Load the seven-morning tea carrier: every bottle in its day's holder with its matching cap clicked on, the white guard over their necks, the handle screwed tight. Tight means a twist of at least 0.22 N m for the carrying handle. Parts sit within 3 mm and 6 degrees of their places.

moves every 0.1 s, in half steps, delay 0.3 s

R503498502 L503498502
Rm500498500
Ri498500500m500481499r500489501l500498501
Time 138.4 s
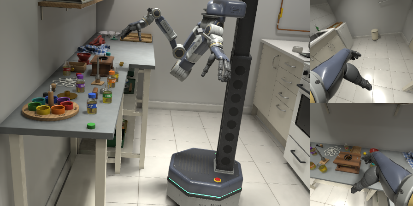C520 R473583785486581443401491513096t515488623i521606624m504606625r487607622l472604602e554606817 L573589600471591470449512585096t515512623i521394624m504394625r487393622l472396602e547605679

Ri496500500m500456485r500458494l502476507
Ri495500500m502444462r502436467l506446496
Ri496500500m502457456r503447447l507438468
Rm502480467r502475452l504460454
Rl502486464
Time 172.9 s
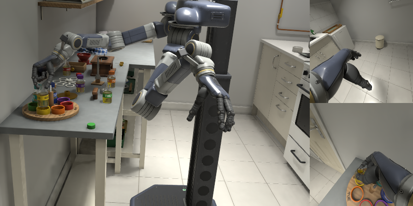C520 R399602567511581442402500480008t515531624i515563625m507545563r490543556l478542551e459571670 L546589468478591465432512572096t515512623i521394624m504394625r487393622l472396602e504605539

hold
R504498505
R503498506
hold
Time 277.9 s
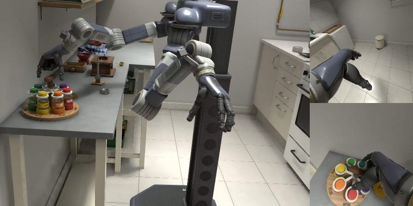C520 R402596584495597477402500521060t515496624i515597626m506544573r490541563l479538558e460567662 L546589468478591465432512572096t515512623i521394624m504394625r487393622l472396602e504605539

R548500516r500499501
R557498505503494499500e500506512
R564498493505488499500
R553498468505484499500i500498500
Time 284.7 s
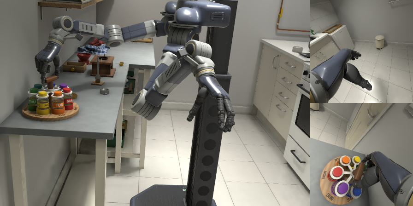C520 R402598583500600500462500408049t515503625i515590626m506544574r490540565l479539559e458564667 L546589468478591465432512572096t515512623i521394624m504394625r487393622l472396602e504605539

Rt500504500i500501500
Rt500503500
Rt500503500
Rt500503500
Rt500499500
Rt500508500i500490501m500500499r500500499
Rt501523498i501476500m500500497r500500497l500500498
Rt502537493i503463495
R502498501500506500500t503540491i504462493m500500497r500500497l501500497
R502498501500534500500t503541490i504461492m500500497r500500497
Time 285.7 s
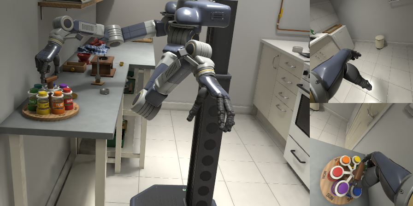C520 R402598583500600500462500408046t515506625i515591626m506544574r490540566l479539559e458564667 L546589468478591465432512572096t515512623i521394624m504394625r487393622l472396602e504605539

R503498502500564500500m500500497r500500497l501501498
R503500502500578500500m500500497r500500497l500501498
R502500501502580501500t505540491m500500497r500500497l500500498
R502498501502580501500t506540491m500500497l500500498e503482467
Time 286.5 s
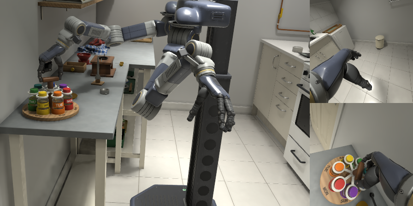C520 R403598583500600500411500454041t511509624i518587626m506544567r490540559l479540554e458563666 L546589468478591465432512572096t515512623i521394624m504394625r487393622l472396602e504605539

Rt516541490m500501498r499501499
Rt518541490i498462491
hold
Rt514532495i498468495
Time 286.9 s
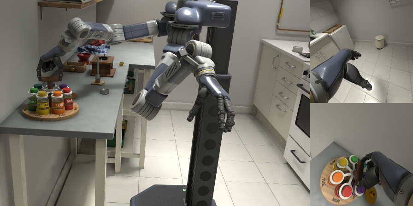C520 R403598582500600500400500501041t507509624i520586626m506544563r490541557l478541552e460560655 L546589468478591465432512572096t515512623i521394624m504394625r487393622l472396602e504605539

Rt504511500i499490500
Rt498500500i501501500
Rt498499500i501503500
Rt499498499i501504500
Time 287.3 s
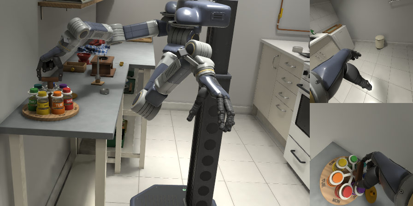C520 R402598583500600500400500501042t509509624i519586626m506545562r490542556l478541551e460560655 L546589468478591465432512572096t515512623i521394624m504394625r487393622l472396602e504605539

Rt499498499i500504500
Rt504486499i498512499m500499505r500500503l500499501
Rt506488500i496509499m500498507r500499504l501498505
Rt507492501i496505499m500498508r500499507l500499504
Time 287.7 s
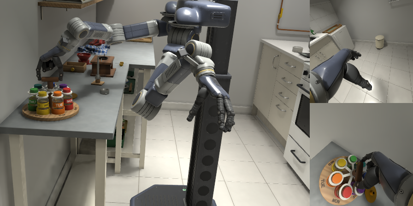C520 R402598583500600500400500503046t507506624i521589626m506545562r490542556l478541551e461560654 L546589468478591465432512572096t515512623i521394624m504394625r487393622l472396602e504605539

Rt504500501i496499500m500500506l500499503
R503496502m500501505r500500504l500500502
R502488504t501502500
R504476505m500500502r500500502l501500502e497484501
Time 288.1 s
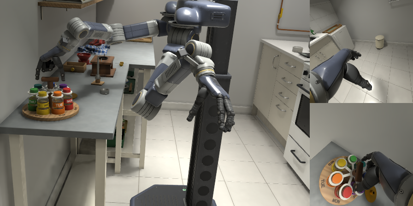C520 R402598583500600500400500503062t512494624i517599626m506543569r490541561l479540555e461560654 L546589468478591465432512572096t515512623i521394624m504394625r487393622l472396602e504605539

R512462511496498500500e490482517
R527452522491496500500l500500502
R549460539487494499500r500500501l500500502
R566470554482492499500
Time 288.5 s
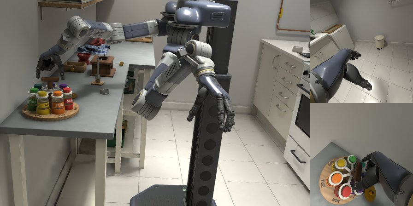C520 R403596583500600500400500503059t514496624i515598626m506544574r490541565l478540557e460558654 L546589468478591465432512572096t515512623i521394624m504394625r487393622l472396602e504605539

R573476562479490497500
R576476564479490497500
R576476561479490497500e508538587
R573478558479490497500e513534579
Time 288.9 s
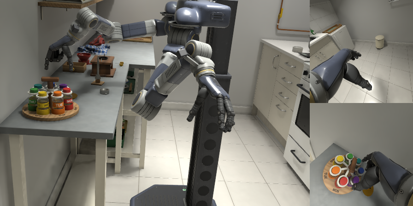C520 R412587590500600490400500499059t515496624i515598626m506543574r490540566l478539559e457561669 L546589468478591465432512572096t515512623i521394624m504394625r487393622l472396602e504605539

R564480550483490497500
R552484541485492498500
R537488528489494499500
R522494517
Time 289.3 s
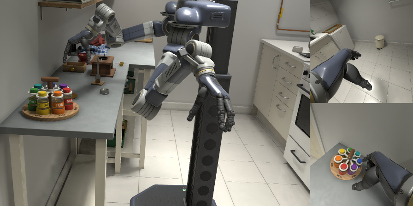C520 R428582603502597474400500491059t515496624i515598626m506543574r490540566l478539559e458570688 L546589468478591465432512572096t515512623i521394624m504394625r487393622l472396602e504605539

R511498509498498499500
hold
hold
hold
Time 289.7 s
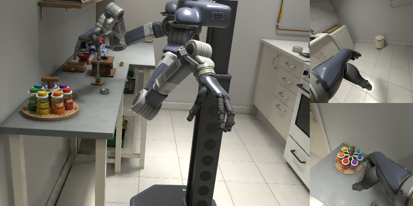C520 R436579609504594467401499487059t515496624i515598626m506543574r490540566l478539559e461574696 L546589468478591465432512572096t515512623i521394624m504394625r487393622l472396602e504605539

hold
hold
hold
hold
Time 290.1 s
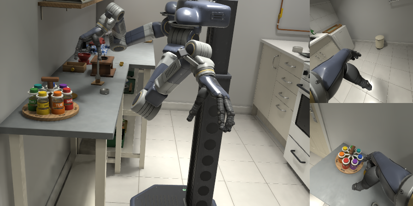C520 R436579609504594466401500487059t515496624i515598626m506543574r490540566l478539559e461575696 L546589468478591465432512572096t515512623i521394624m504394625r487393622l472396602e504605539

hold
hold
hold
hold
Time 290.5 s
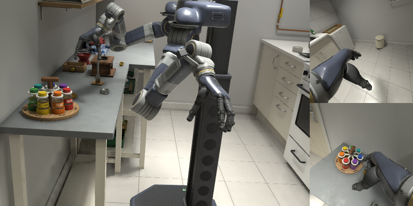C520 R436579609504594466401500487059t515496624i515598626m506543574r490540566l478539559e461575696 L546589468478591465432512572096t515512623i521394624m504394625r487393622l472396602e504605539

done
